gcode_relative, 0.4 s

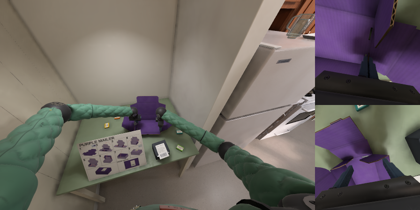R 763 -86 108, 16 -1 -99, -98 12 -16, 86. L 871 154 44, 24 -3 -97, 10 99 0, 2. Base. Head -5 41. Camera 150 -6 914, 74 -6 -67, -8 -100 0

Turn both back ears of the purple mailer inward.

T1 G91 G1 X32.4 Y-2.7 Z2.1 A-0.3 B0.6 C0.6 S86.1
T2 G91 G1 X0.0 Y0.0 Z0.0 A0.0 B0.0 C0.0 S0.0
